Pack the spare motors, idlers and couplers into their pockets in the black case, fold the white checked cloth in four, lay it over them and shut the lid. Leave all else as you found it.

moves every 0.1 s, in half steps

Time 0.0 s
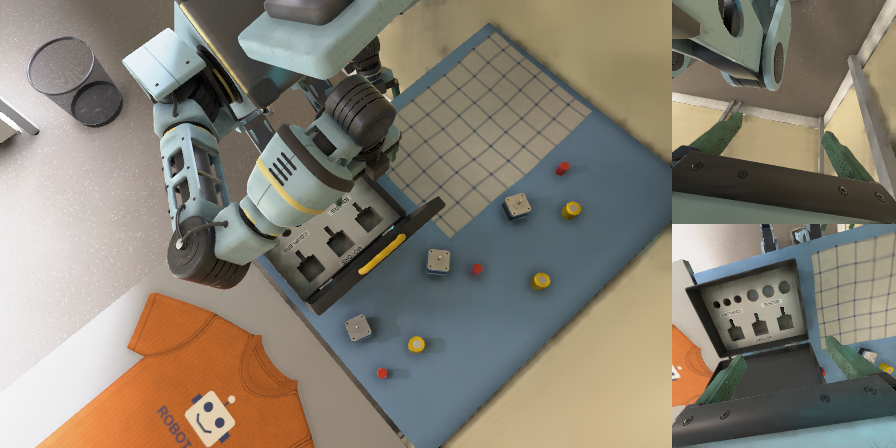C571 R496700337500600500576500565110e438680300 L508822439522583449586509551110e468732524

hold
R484506482506510497500e462496491
R461516457514526494500e406490483
R443522438521536492500e369490484
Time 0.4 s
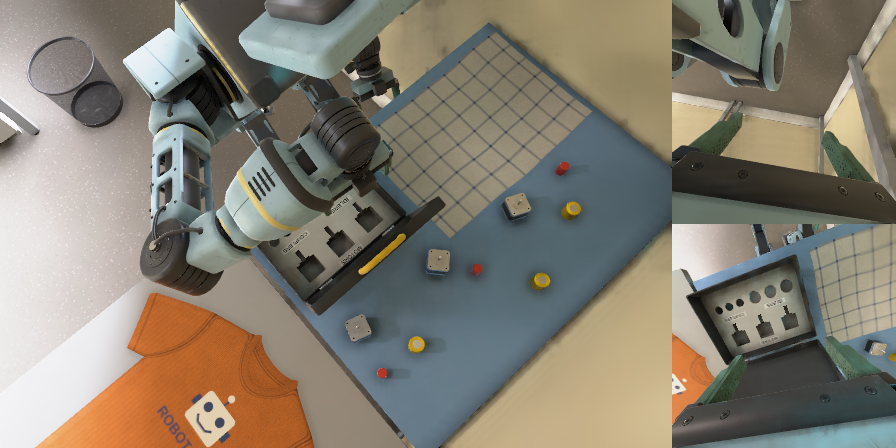C571 R491702331503600507584494554110e429679298 L508822439522583449586509551110e468732524

R437526432522538491500e368508491
R439526434522540491500e381528498
R440528432522540491500
R440528430522540491500
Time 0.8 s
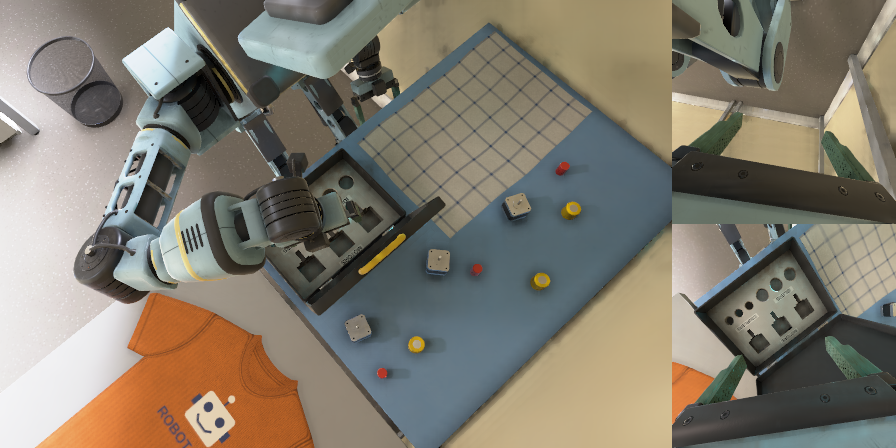C571 R477708316514596522595480524110e401684297 L508822439522583449586509551110e468732524

R440528430521540492460
R440526430521540492460
R441526431522538491460
R441526431522538491460
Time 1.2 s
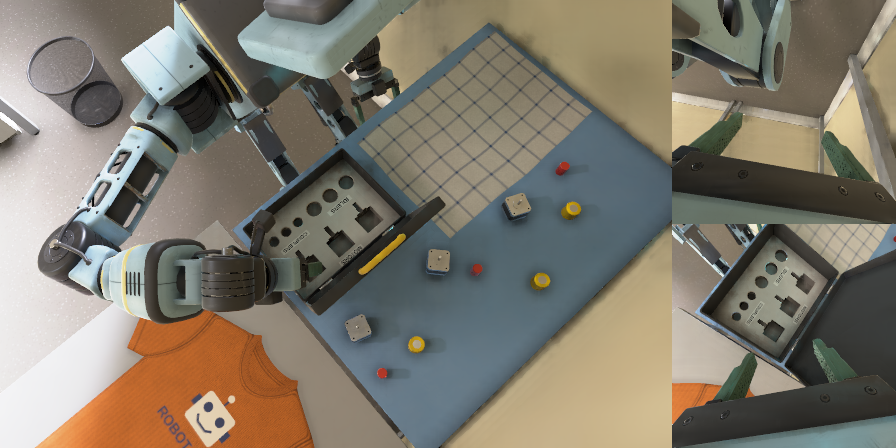C571 R464714300529590532596473490071e381692302 L508822439522583449586509551110e468732524

R440526430522540494466
R451526429521540492500
R467526433520538494500
R491526439520536497500
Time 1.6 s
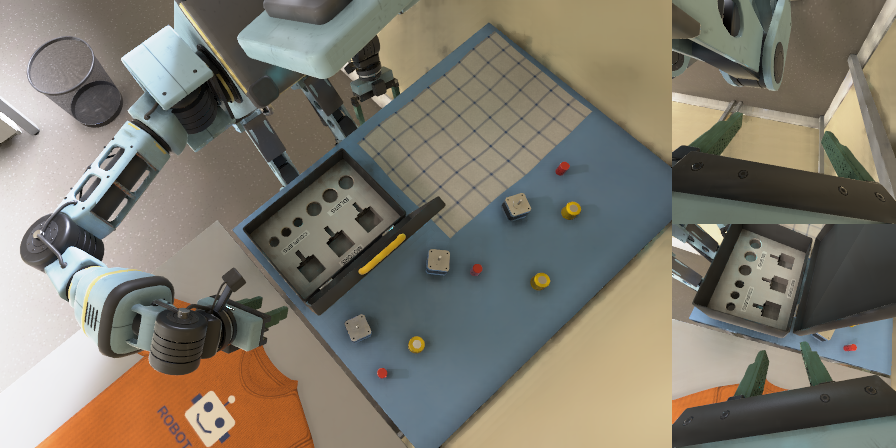C571 R455720285543583535587473458044e370695308 L508822439522583449586509551110e468732524

R518526446520534497500e510504493
R545528452518532498500e532504481
R571526457517530500500e549504472
R587528461517528502500
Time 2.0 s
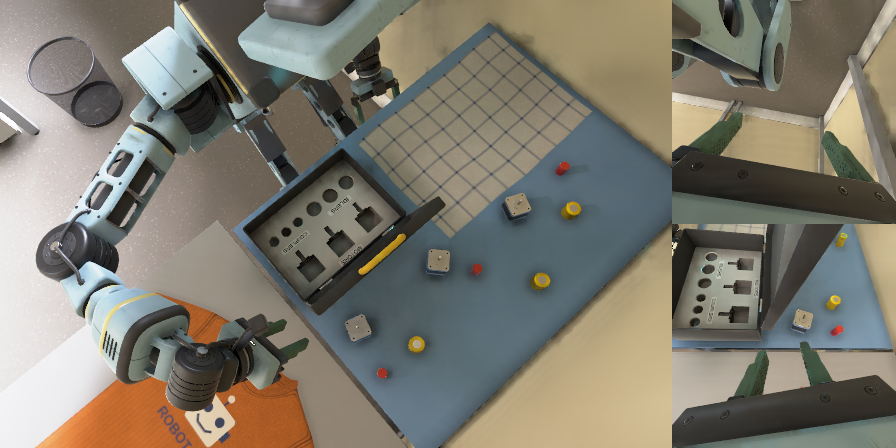C571 R466726274552577535573480435044e377696304 L508822439522583449586509551110e468732524

R594526462516528504500
R597526465516530501500
R597528465516530501500
R595526463516528501500
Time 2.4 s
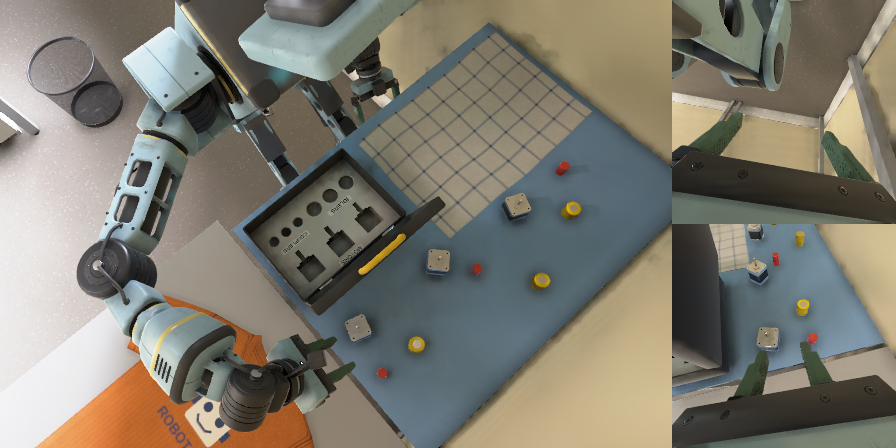C571 R487732266558574533558491419044e394699298 L508822439522583449586509551110e468732524

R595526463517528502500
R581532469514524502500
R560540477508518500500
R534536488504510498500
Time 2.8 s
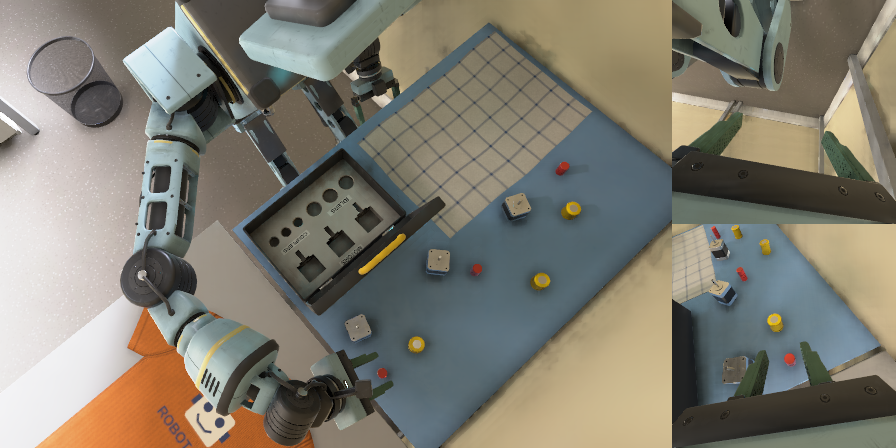C571 R503740260563572530544500410044e410702295 L508822439522583449586509551110e468732524

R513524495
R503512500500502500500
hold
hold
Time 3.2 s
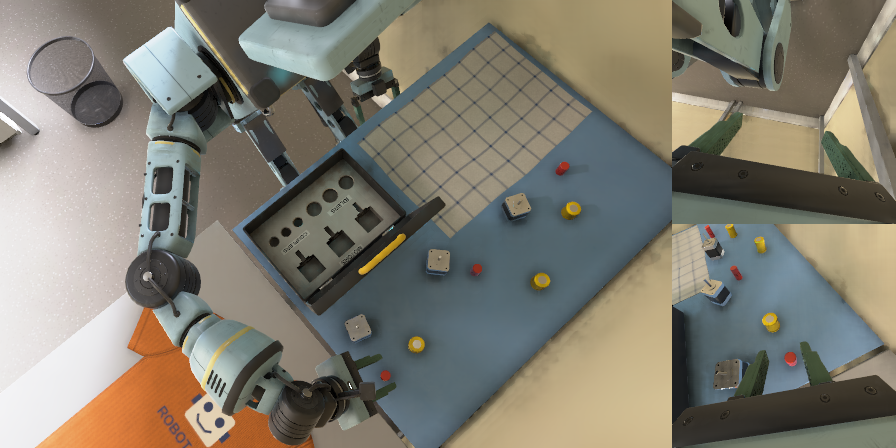C571 R503742260563572530543500410044e412704295 L508822439522583449586509551110e468732524

hold
hold
R500514503
R500530503
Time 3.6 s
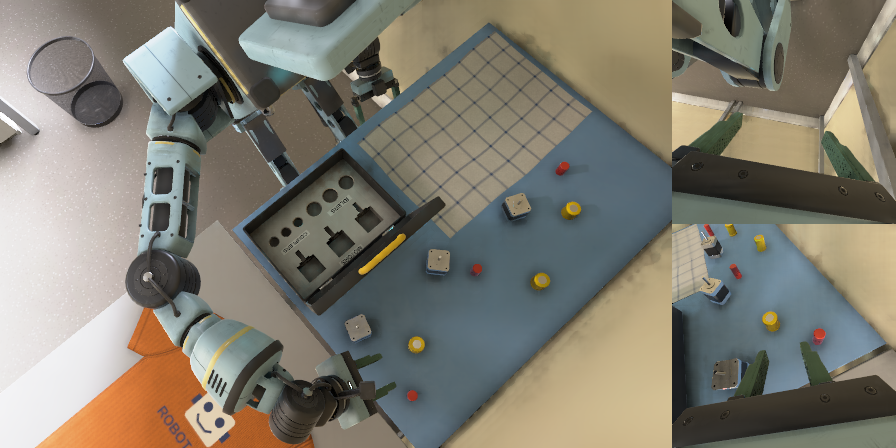C571 R503744261563572530543500410044e411704295 L508822439522583449586509551110e468732524

R500538500
R500536500
R500526500
R500518500
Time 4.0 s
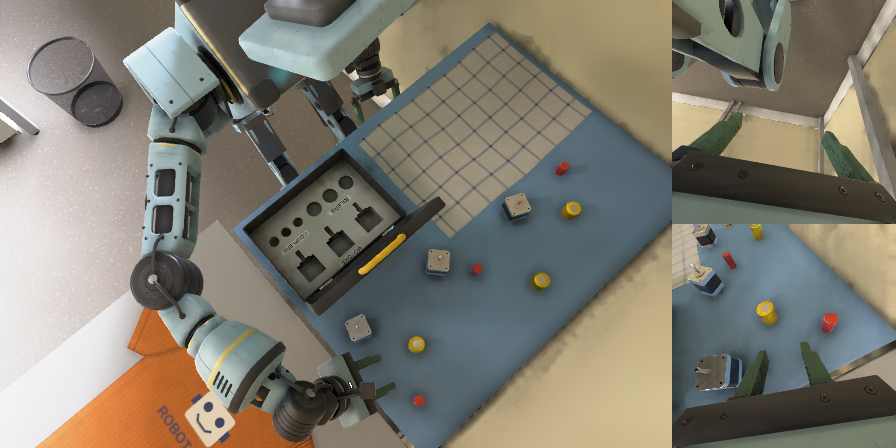C571 R503751260563572530543500410044e412708296 L508822439522583449586509551110e468732524

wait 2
R500500500500500500460
R500500500500500500460
R500500500500500500460
hold
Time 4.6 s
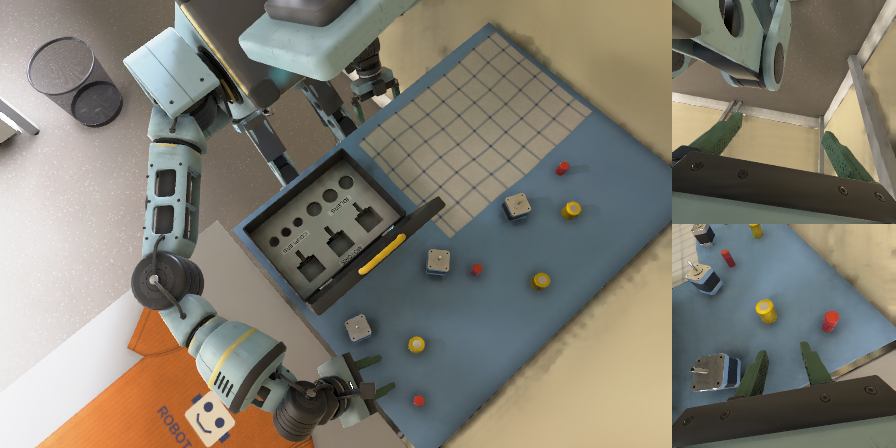C571 R503752260563572530543500410044e412708296 L508822439522583449586509551110e468732524

hold
R500500500500500500471
Re500492500
hold
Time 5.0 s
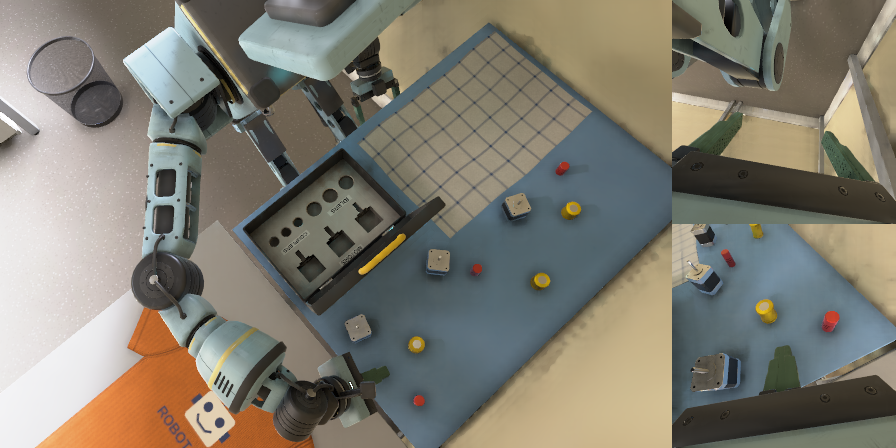C571 R503752261563572530543500410000e412708296 L508822439522583449586509551110e468732524

R499498499
R500490500
R500476500
R500458500
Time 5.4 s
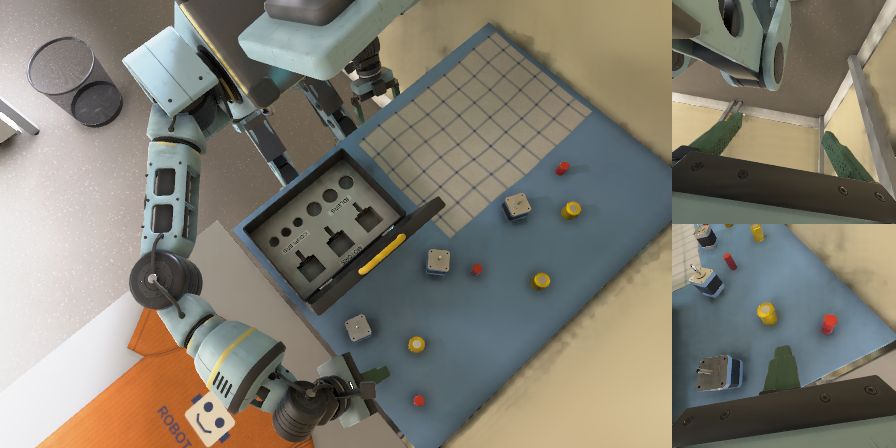C571 R503749260563572530543500410000e412706296 L508822439522583449586509551110e468732524

R500448500
R500464500
R500488500
hold
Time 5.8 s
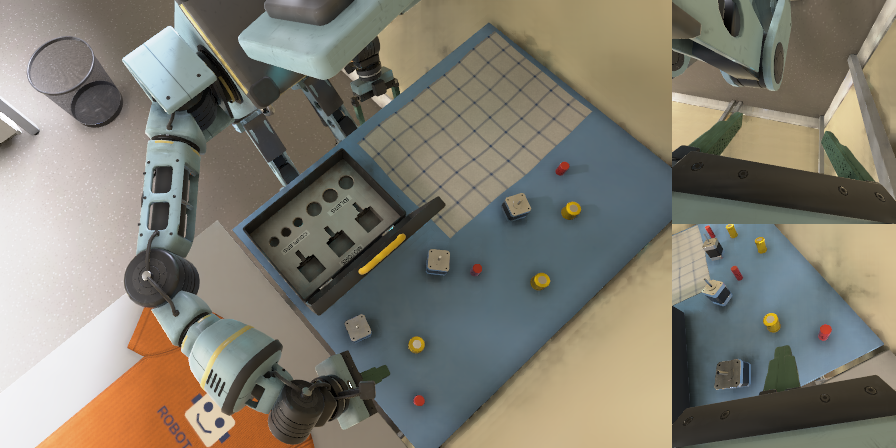C571 R503742260563572530543500410000e411703295 L508822439522583449586509551110e468732524

hold
R501504501500500500540
R500508500500500500540
R500506500500500500540
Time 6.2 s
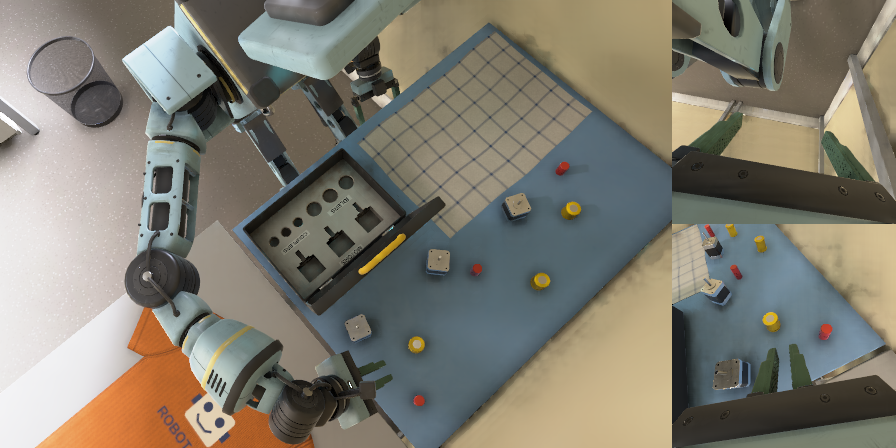C571 R503743260563572530543500410016e411704295 L508822439522583449586509551110e468732524

R500502500500500500529
hold
hold
R501476499
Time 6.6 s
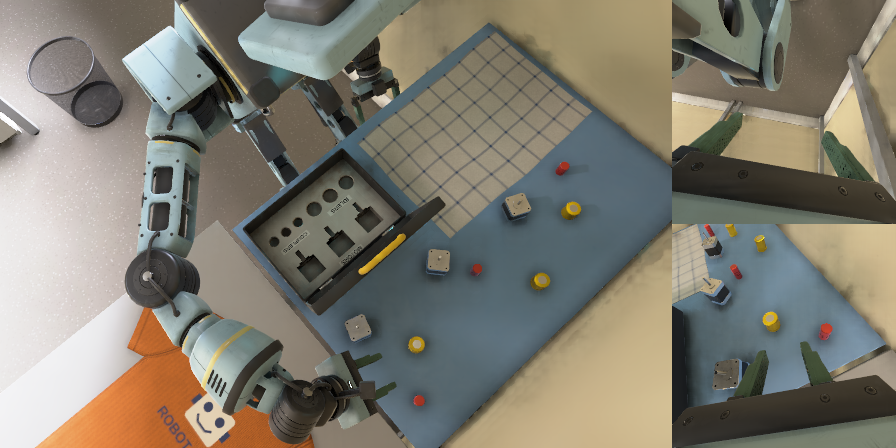C571 R503743260563572530543500410045e411704295 L508822439522583449586509551110e468732524

R507458496500502500500
R531476479500514500500
R556506462500524500500
R568524449500530500500
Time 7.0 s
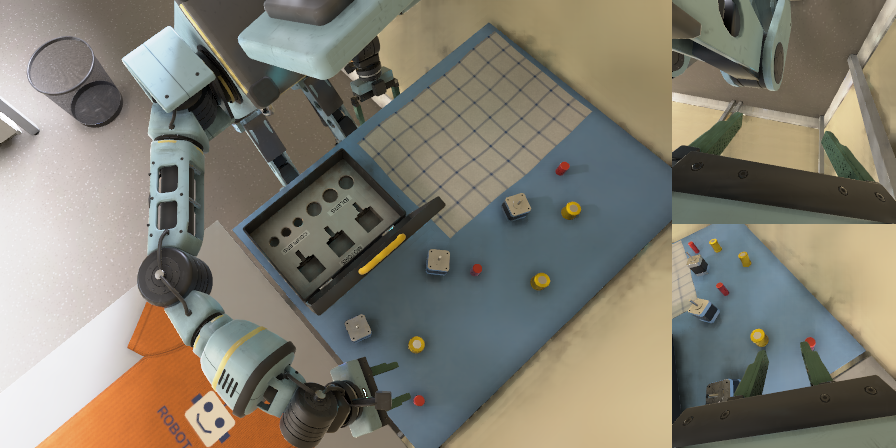C571 R512739254566572522532500405045e418702295 L508822439522583449586509551110e468732524

R566530447500530500500
R546522463500522500500
R522512482
R505506491497504500500
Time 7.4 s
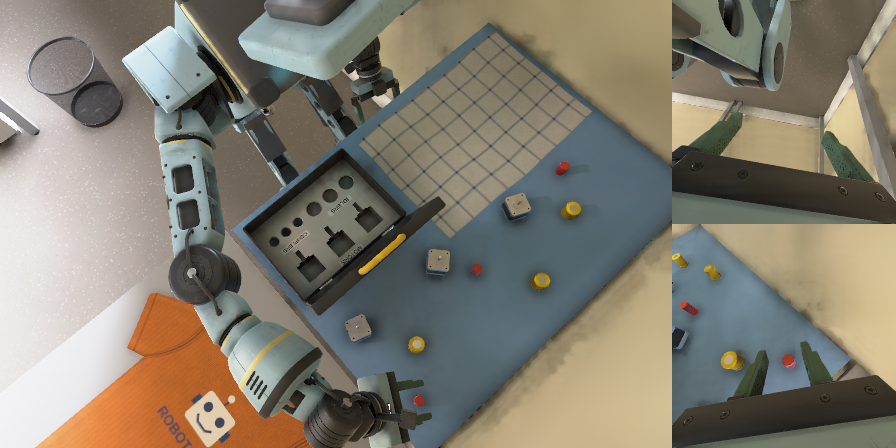C571 R520743248568572514519500402045e430703297 L508822439522583449586509551110e468732524

hold
hold
hold
R500512500
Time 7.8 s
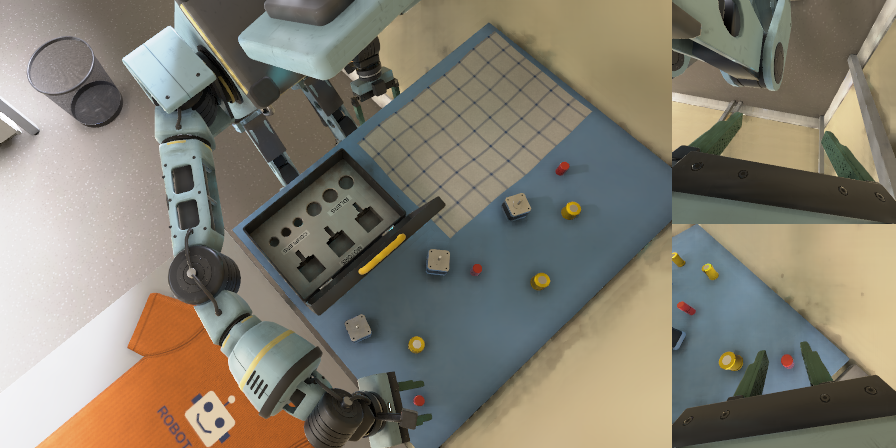C571 R520744248568572512519499402045e429703297 L508822439522583449586509551110e468732524

R499524499
R499532499
R499532499
R501524499
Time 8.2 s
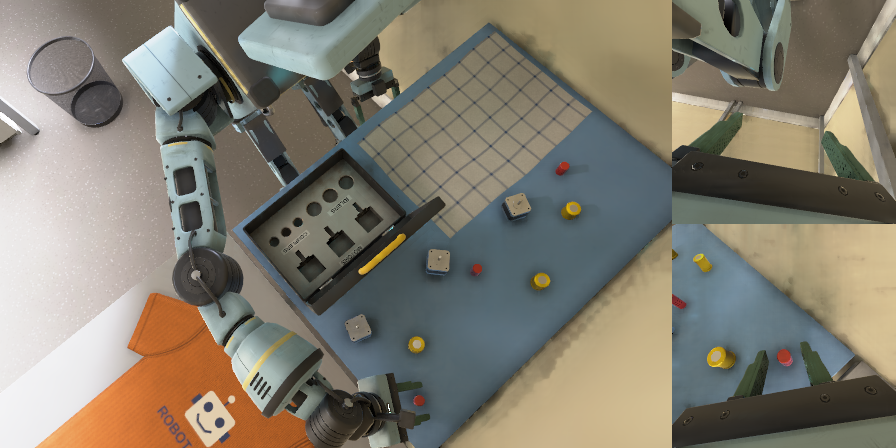C571 R520750247568572513519499402045e430706297 L508822439522583449586509551110e468732524

R500516500
hold
hold
hold
R500500500500500500460
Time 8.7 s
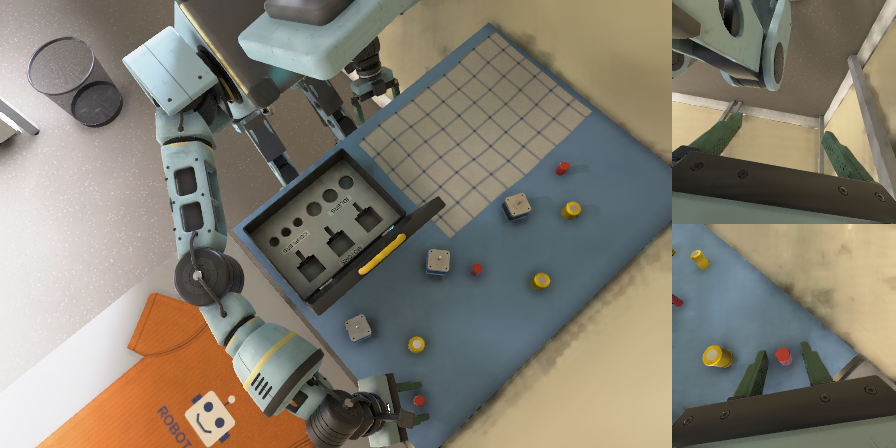C571 R520752248568572513519499402045e430707297 L508822439522583449586509551110e468732524

R500500500500500500460
R500500500500500500460
R500500500500500500472
hold
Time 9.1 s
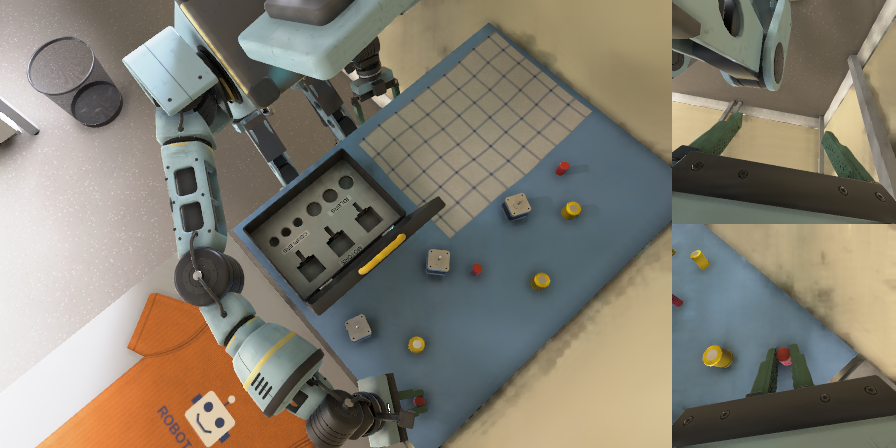C571 R520752248568572513519499402017e430707297 L508822439522583449586509551110e468732524

hold
R500494500
R500482500
R500466500
R500450500
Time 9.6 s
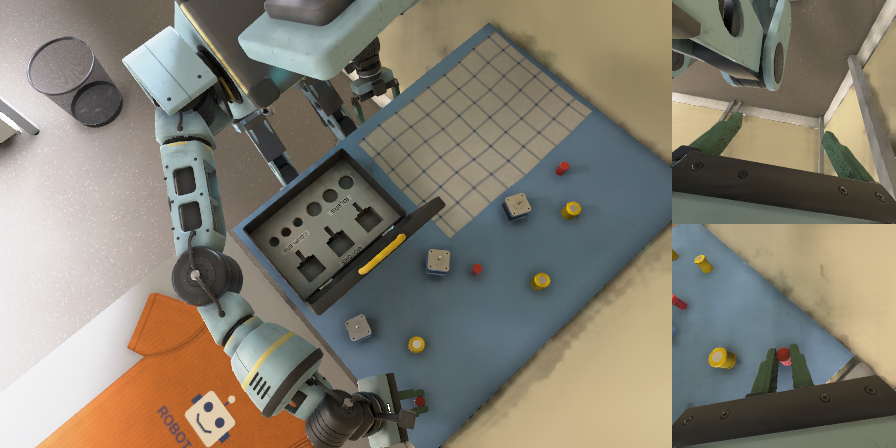C571 R520748248568572513519499402017e430706297 L508822439522583449586509551110e468732524

R500454500
R500478500
R500496500
hold
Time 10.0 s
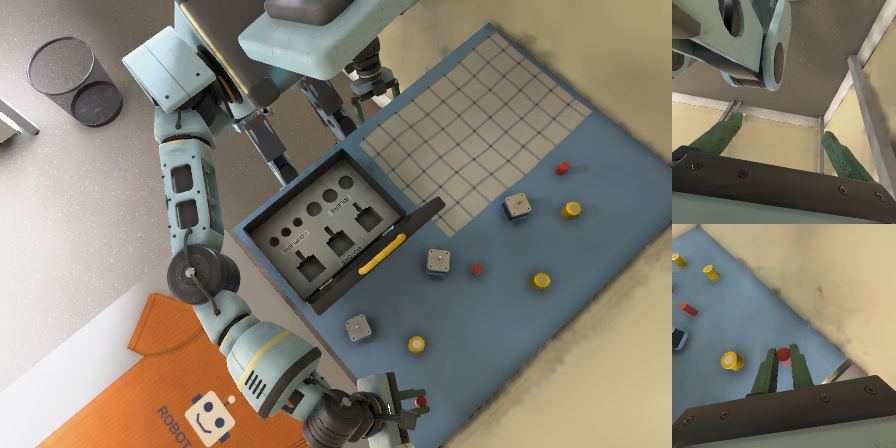C571 R520742247568572513519499402017e429703297 L508822439522583449586509551110e468732524

hold
R464484521501488501500e456488497
R426470543501476501500e413482493
R405464551503472500500
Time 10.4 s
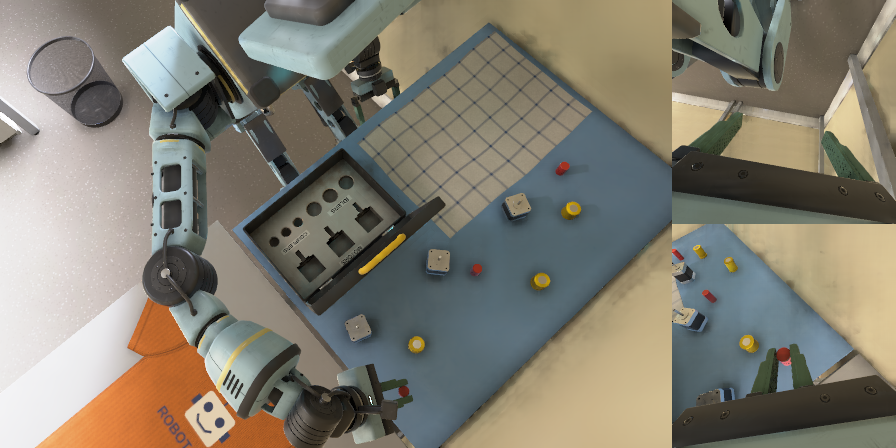C571 R510738253566572520529500404017e420700295 L508822439522583449586509551110e468732524

R405466554504470501500
R405464554503468503500
R404466555501468501500
R402466554503468500500
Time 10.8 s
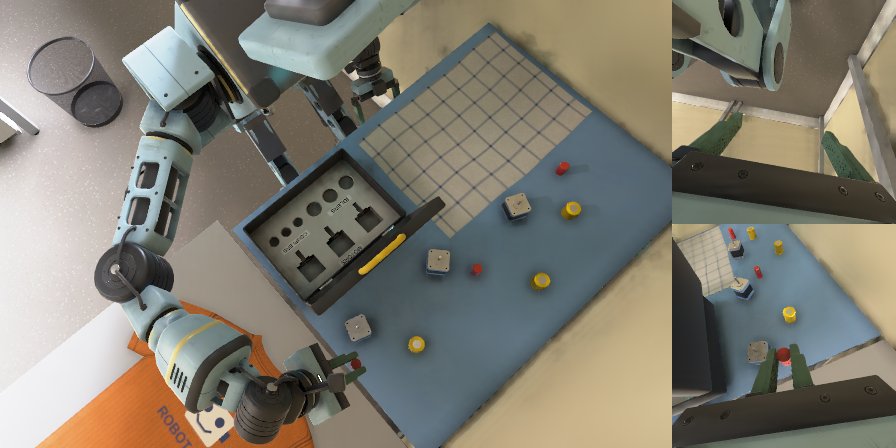C571 R489730265559572535550501413017e401699296 L508822439522583449586509551110e468732524

R402468554504468501500
R405468554503468503500
R408468556501468501500e441486519
R417476562501466501500e444486521
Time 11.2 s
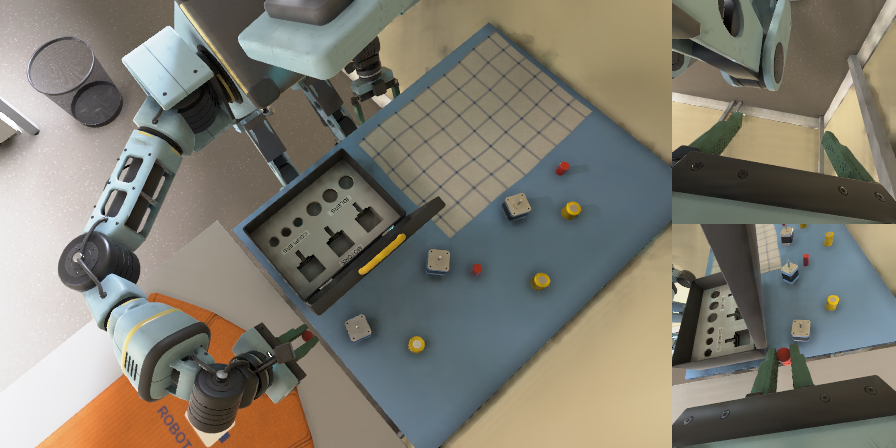C571 R468723277549572549569503427017e387697300 L508822439522583449586509551110e468732524

R430484571501464501500
R449496584501464501500
R464506593501462499500
R476514601501460499500
